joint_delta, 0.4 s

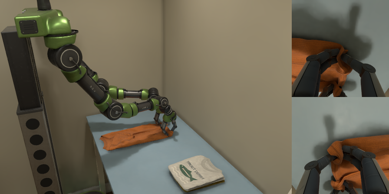R joints -17 26 59 -13 -52 -158, 651 -63 819, -7 0 -100, -100 0 7, 8, tips 0 -13 144, 12 13 145, -12 12 145. L joints -16 27 57 -12 -51 -159, 657 68 816, -8 0 -100, 100 0 -8, 2, tips 0 9 142, 12 -10 144, -12 -10 144. Torso joints 688. Base. Camera 45 -1369 1693, 31 87 -39, 94 -34 -3

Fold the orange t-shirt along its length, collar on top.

R499496502499499501492t500524488i500482492m500481492 L499496503500499501498t500481490i500516493m500515494 B500500500
